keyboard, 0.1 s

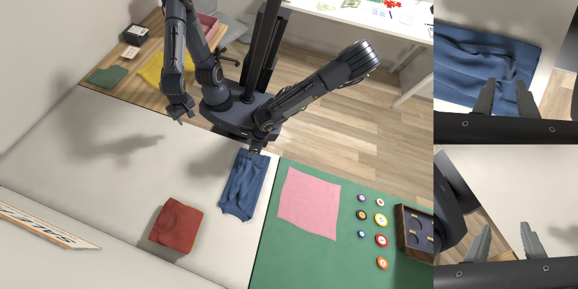R -101 718 522, 9 99 8, -73 12 -67, 40. L 204 795 405, -3 99 -10, 24 11 96, 28. Base. Camera 864, 5 87 48, 100 -6 0

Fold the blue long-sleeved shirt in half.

R> d16 f2 s5 q2 x3 L> d4 r3 s1 e1 z4
